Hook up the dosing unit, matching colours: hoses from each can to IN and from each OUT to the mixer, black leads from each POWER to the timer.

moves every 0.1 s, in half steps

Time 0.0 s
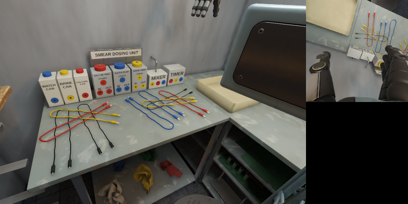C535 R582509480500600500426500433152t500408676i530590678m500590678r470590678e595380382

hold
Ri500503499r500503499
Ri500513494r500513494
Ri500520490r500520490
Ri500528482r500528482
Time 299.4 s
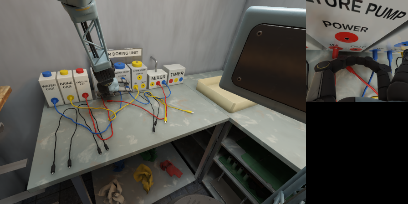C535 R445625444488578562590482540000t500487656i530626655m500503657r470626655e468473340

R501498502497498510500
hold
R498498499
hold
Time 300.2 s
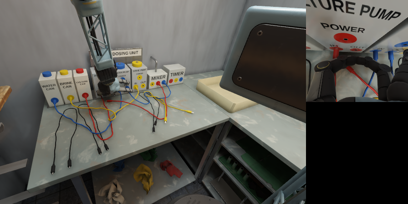C535 R445625443485578561590486541000t500487656i530626655m500503657r470626655e471469347

R503478490501500502500t500494502m500514503
R501472484507500504500t500490501m500516502
R494476477515498506500t500492501m500511501
R483484472526494510500e475526434
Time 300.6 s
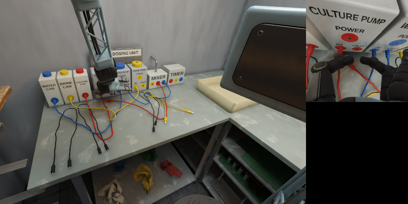C535 R445620440482574565590486541015t500480657i530625656m500518660r470625657e470465344

R476494474538494513500e470560412
R467502478543492517500m500499500
R466508482545492517500t500501500m500499500e480608411
R469512485537494515500t500501500
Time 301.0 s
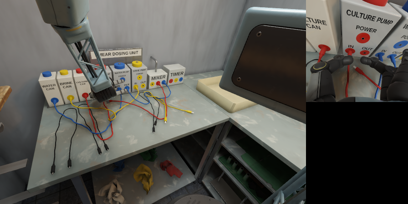C535 R437619435470547583589484542017t500478658i530625656m500519660r470624657e465481327

R474512488528496512500
R483510493517498507500
R492508498
hold
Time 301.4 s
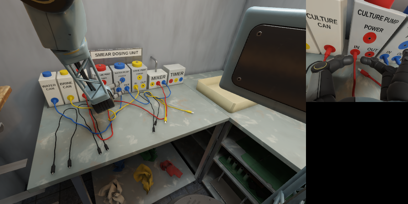C535 R434620434467538587589483541017t500479658i530625656m500519660r470624657e464492320

R500502500502500501500
hold
hold
hold
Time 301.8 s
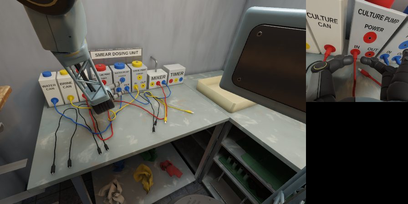C535 R434621434467537587589483541017t500479658i530625656m500519660r470624657e464493320

R499508502504500495500
R499518504506498487500
R498524501506498487500
R499522502505500491500
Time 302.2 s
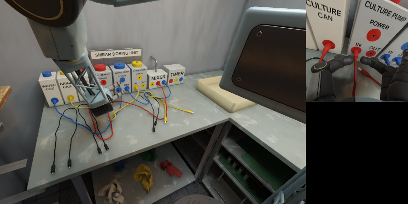C535 R433625434469536588588475541017t500479658i530625656m500519660r470624657e465497319

R500516500504500495500
R500506500
hold
hold
Rt500503500m500497500
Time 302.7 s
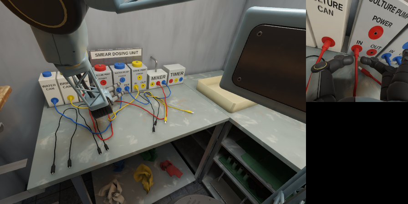C535 R433626434469535588587473541017t500479658i530625656m500519660r470624657e465500319

Rt500504500m500495500
Rt500504500m500495500
Rt500504500m500495500
Rt500504500m500495500
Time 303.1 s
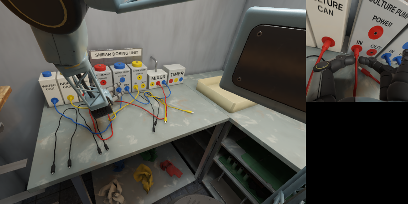C535 R433626434469536588587473541007t500483658i530625656m500513660r470624657e465500319

Rm500495500
Rt500504500m500495500
Rt500504500m500495500
R499500502t500505500m500494500
Rt500503498i500498502m500493496r500499501
R498500506t500504498i500496504r500497503
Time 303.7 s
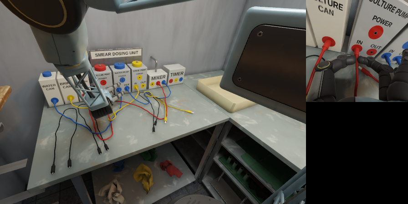C535 R434626434469536588587473541002t500486659i530625657m500510662r470624657e465500319

R497498510t500504497i500495504m500492495r500496504e501504496
R496496513i500495504r500495504e501502502
R492494521r500496503e502498513
R491494522t500505498i500498502m500491496r500497502e502500515
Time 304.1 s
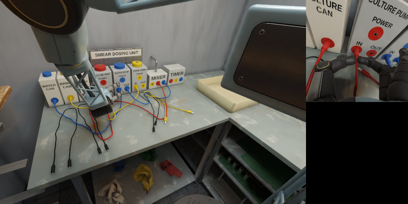C535 R433626435470536588587473541002t500485657i530619661m500511660r470620661e466500319

R490494520i500497502m500490496r500497502e502500509
R491496518
R491500516t500507497i500497502m500489495r500496503
R492502519
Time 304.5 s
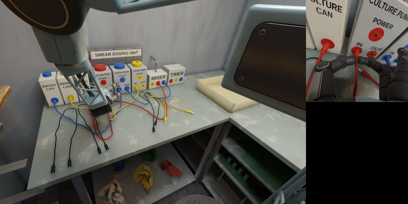C535 R433626436470536588587473541003t500485657i530616664m500511660r470619661e466500319

R496502522t500508497i500498502m500487494r500496504
R498500522
R496496522t500509497m500485494r500494504
R494494521i500498501r500499501
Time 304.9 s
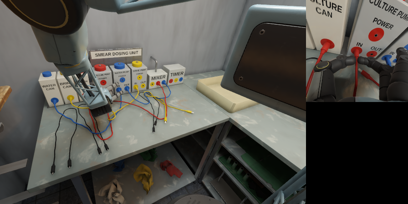C535 R433626436470536588587473541003t500485657i530614665m500511659r470619662e466500319

R494496521i500498501m500484493r500499501
R495498517t500510496r500495504
R499498510t500511496i500499501m500483492r500498502
R500498506
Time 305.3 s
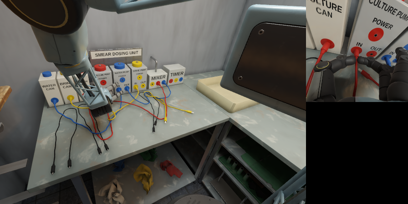C535 R433625436470536588587473541002t500485658i530612666m500510660r470619662e466500319

Rt500512494i500498501m500482490r500498501
R500500508
Ri500498501m500481489r500497502
Rt500513493m500480488r500493505
R500500506t500511494i500501500m500482489r500494504
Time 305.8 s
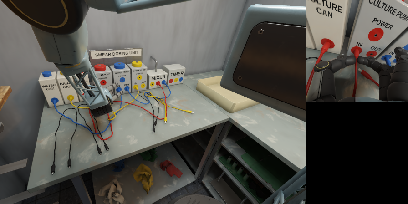C535 R433625436469536588587473541002t500485658i530610668m500510660r470618663e466500319

R501500502t500505497i500507496m500492495r500499500
Rt500497499i500511492m500504498r500505496
R501500502t500495500i500512490m500509500r500507494
R502498501t500494500m500510500r500507494
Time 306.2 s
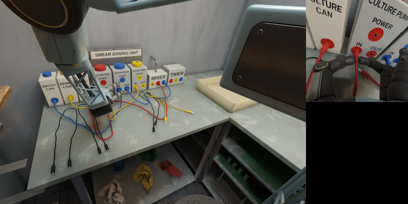C535 R433625436469536588587473541010t500482657i530621660m500515659r470622659e466500319

Rt500494501m500507501r500504497
R498490491t500498500m500502500
R495478480
R482470468499500502500r500499501
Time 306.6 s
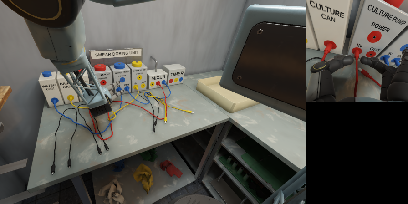C535 R432622433469536588587473541017t500479657i530625657m500519660r470626656e465497318

R466470459e492472464
R445478455497500503500e493478467
R424486453496502505500e496482478
R411494455496502507500e498498487
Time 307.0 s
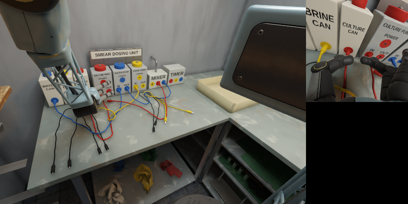C535 R421618424469536588588476541017t500479657i530625657m500519660r470625657e463491311

R407500460496500507500e500504492
R405502462496500507500e501514496
R404500464496500507500e501518504
R405502462496498507500
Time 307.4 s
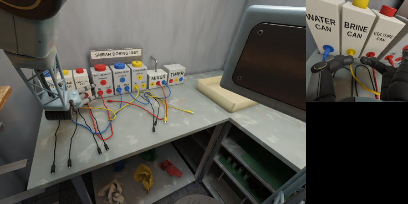C535 R398619414467537587590483541017t500479657i530625657m500519660r470625657e464494311

R406502464498498508500
R416504467498500506500
R431510473
R451508482498498501500
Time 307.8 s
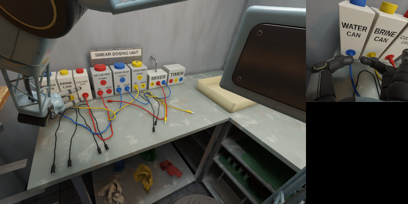C535 R381620408467537587590486541017t500479657i530625657m500519660r470625657e465501314

R474506490
R488502497
hold
hold
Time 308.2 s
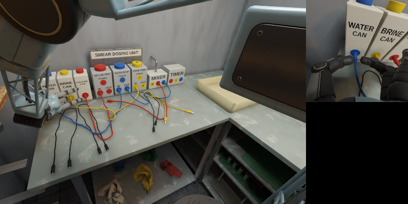C535 R378621407466538586590486541017t500479657i530625657m500519660r470625657e466503316

hold
R498510499502498501500
R496520499
R496526499502500499500
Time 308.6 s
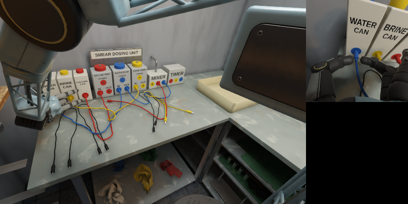C535 R378624407465537586590486542017t500479657i530625657m500519660r470625657e466506316

R496522499502500499500
R500516500
R500508500
hold
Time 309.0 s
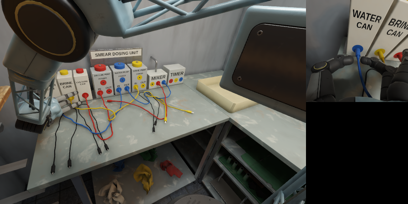C535 R377626407466536587589485542017t500479657i530625657m500519660r470625657e468511317

hold
Rr500499500
hold
Rt500501500m500499500
Rt500505500m500495500r500502499
